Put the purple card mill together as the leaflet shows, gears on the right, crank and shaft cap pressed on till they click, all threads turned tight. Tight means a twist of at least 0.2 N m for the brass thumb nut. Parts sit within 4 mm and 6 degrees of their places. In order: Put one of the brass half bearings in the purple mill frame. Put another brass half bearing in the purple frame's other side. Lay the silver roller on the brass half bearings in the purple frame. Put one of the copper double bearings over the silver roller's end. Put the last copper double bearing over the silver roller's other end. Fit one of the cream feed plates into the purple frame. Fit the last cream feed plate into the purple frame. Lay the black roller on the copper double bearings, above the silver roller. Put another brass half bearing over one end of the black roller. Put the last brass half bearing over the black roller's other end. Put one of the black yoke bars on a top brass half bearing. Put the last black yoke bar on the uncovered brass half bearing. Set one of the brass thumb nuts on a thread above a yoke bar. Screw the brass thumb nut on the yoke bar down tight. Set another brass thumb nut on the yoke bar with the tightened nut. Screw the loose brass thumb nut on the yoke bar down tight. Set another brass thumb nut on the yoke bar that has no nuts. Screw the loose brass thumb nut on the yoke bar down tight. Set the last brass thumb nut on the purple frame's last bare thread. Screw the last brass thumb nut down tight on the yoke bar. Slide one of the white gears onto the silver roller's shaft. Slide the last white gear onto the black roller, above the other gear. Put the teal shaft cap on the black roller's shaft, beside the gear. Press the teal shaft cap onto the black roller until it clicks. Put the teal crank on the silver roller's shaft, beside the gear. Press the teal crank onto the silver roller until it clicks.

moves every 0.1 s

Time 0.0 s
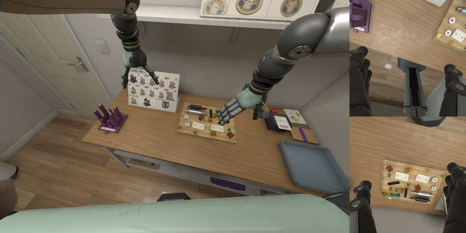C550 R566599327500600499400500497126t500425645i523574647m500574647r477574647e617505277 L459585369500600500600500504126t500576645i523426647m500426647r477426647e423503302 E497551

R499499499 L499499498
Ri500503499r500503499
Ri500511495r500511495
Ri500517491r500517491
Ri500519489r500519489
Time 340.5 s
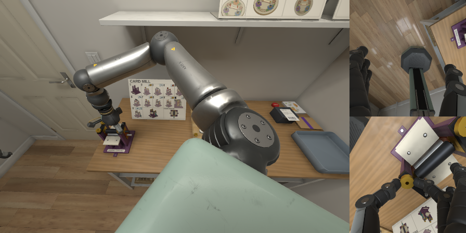C547 R422633345498600502431497572019t500480645i523578645m500517646r477578645e492538357 L361587273500600500560500580126t500576645i523426647m500426647r477426647e393503205 E446548

Rt500512496m500484494
Rt500511496m500485494
Rt500508497m500489496
Rt500503499m500496499
Rt500499500m500501500
hold
R501499499500496500500m500501500
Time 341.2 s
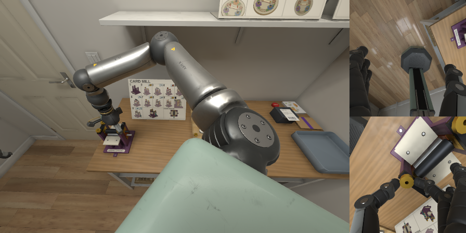C547 R422633345498600502431497573023t500478645i523578645m500518646r477578645e492538357 L361587273500600500560500580126t500576645i523426647m500426647r477426647e393503204 E446548

R501499499500477500500t500499500m500501500
R501499499500457500500t500497500i500502499m500503500r500502499e499491497
R501499499500447501500t500496500m500505500
R501499498501445501500
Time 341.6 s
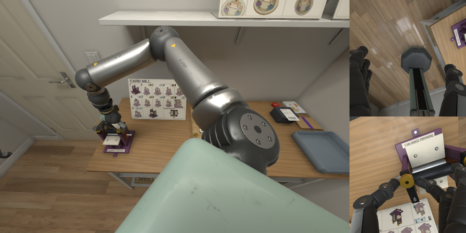C547 R422633345497600500402497518029t500475645i523579645m500521646r477579644e492535356 L361586273500600500560500580126t500576645i523426647m500426647r477426647e393502204 E446548

R501499498501445500500t500499500i500511494r500510495e496490495
R501500499500446499500i500516491r500516491
R500499499500446500500i500516490m500501500
R501499499500446500500i500513491r500514490
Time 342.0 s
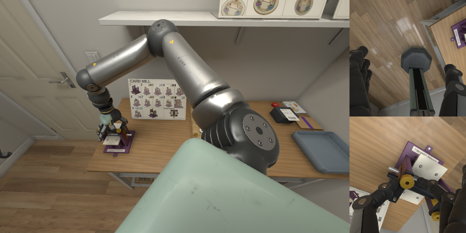C547 R422633344498600498420497440032t500474645i523594636m500524646r477593636e492531355 L361586273500600500560500580126t500576645i523426647m500426647r477426647e393502205 E446548

R501499499501446500500i500509493r500509493
R501499499501446500500i500506495r500507494e495499497
R501499499500446500500r500504497e496504499
R502500500500446500500i500502498
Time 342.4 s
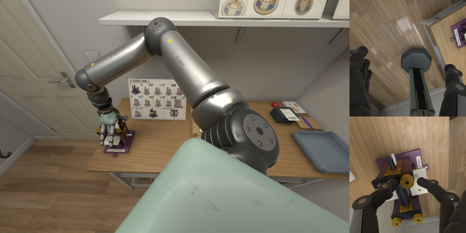C547 R422633344500600497490497401032t500474645i523601630m500524646r477602629e490529354 L361586273500600500560500580126t500576645i523426647m500426647r477426647e393502205 E446548

R502499500500446500500e494501497
R501498499501446500500e494504498
R501499499501446500500
R501500499500446500500e494501497
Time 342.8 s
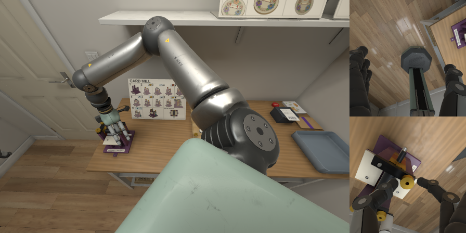C547 R422633344502600498566497425032t500474645i523602629m500524646r477602629e489529352 L361586273500600499560500580126t500576645i523426647m500426647r477426647e393502204 E446548

R501499499500446500500e494503498
R501500499500446500500e495502498
R501499500501445500500
R501499500501446500500e497500498
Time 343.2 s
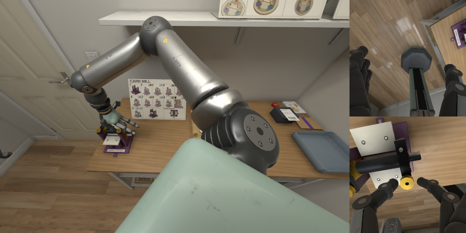C547 R422633345503600500600497498032t500474645i523602629m500524646r477602629e487528351 L361586273500600500560500580126t500576645i523426647m500426647r477426647e393503204 E446548

R501499499500446500500
R501500499500446500500e499502500
R501498499500446501500e499502500
R501499499500446500500e500502501
